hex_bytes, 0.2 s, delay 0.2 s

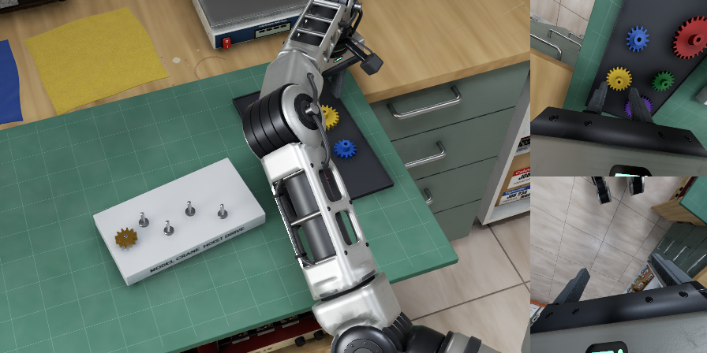R 556 809 595, 0 100 0, -87 0 49, 110. L 102 1024 947, 0 100 0, -82 0 -57, 38. Base. Camera 1088, 0 80 60, 100 0 0

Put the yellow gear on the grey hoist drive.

80080080080080080000080B8078C2800800800A67800800800
